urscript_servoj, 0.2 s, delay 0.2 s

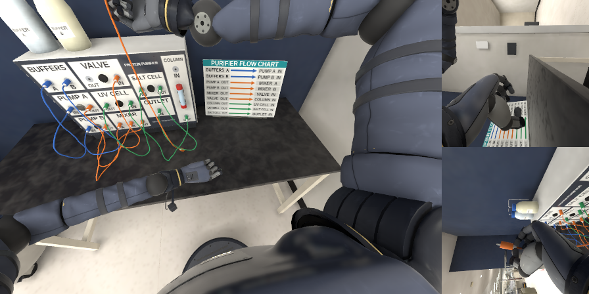R joints 126 35 -115 102 -46 -18 -68, 585 37 591, 4 87 49, 91 17 -37, 0, tips 17 36 106, 19 52 108, 7 44 65, -10 42 57, -21 41 52. L joints 61 31 -101 104 22 9 -16, 421 -114 75, 52 -68 -51, 57 73 -38, 21, tips 17 -22 107, 17 -72 108, 6 -44 74, -10 -40 66, -21 -39 59. Torso joints 714. Base. Head -22 52. Camera 120 -28 599, 58 -23 -78, -37 -93 0
servoj([2.2068, 0.6045, -2.0092, 1.7814, -0.8113, -0.3222, -1.1930]) # right
rq_move(255) # right
set_thumb([0.017, 0.036, 0.106]) # right
set_index([0.019, 0.052, 0.108]) # right
set_middle([0.007, 0.044, 0.065]) # right
set_ring([-0.010, 0.042, 0.057]) # right
set_little([-0.021, 0.041, 0.052]) # right
servoj([1.0701, 0.5416, -1.7681, 1.8203, 0.3861, 0.1490, -0.2871]) # left
rq_move(199) # left
set_thumb([0.017, -0.022, 0.107]) # left
set_index([0.017, -0.072, 0.108]) # left
set_middle([0.006, -0.044, 0.074]) # left
set_ring([-0.010, -0.040, 0.066]) # left
set_little([-0.021, -0.039, 0.059]) # left
set_torso([0.714])
set_base([0.000, 0.000, 0.0000])
set_head([-0.3835, 0.8989])

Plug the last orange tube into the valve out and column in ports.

servoj([2.2525, 0.5908, -1.9794, 1.7288, -0.7809, -0.2484, -1.1721]) # right
set_thumb([0.018, 0.040, 0.105]) # right
set_index([0.020, 0.048, 0.106]) # right
rq_move(198) # left
set_thumb([0.017, -0.021, 0.107]) # left
set_middle([0.006, -0.044, 0.075]) # left
set_little([-0.020, -0.039, 0.059]) # left
set_base([0.000, 0.000, -0.0001])
